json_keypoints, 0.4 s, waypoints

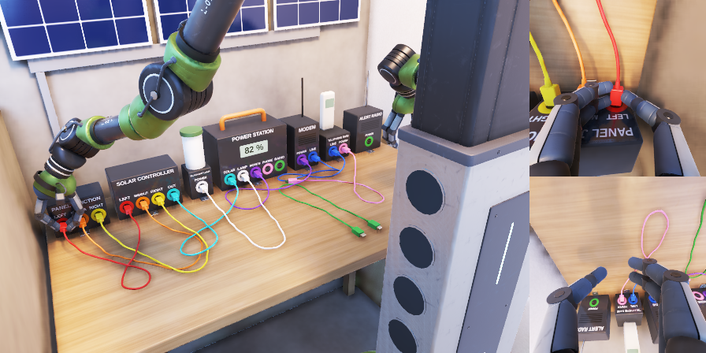R 320 -286 150, 17 0 -99, 0 100 0, 30, tips 0 -24 145, 12 23 147, -12 23 146. L 550 596 46, 7 10 -99, 2 99 11, 10, tips 0 12 143, 12 -15 146, -12 -15 146. Base. Camera -451 538 584, 80 -41 -45, -48 -88 -4
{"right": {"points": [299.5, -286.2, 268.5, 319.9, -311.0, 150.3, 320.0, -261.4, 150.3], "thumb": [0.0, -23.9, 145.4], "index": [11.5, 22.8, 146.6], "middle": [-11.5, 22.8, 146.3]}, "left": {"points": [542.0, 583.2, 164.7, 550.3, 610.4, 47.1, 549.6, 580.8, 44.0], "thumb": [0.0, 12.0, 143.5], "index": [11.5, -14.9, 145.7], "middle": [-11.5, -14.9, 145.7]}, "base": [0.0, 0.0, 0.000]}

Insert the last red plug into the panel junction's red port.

{"right": {"points": [281.6, -256.2, 258.0, 299.4, -282.8, 139.8, 304.3, -233.5, 139.8], "index": [11.5, 22.8, 146.5], "middle": [-11.5, 22.9, 146.3]}, "left": {"points": [540.1, 582.4, 161.5, 547.8, 610.2, 44.0, 547.2, 580.2, 40.8], "thumb": [0.0, 13.0, 143.5], "index": [11.5, -16.0, 145.8], "middle": [-11.5, -16.0, 145.7]}}
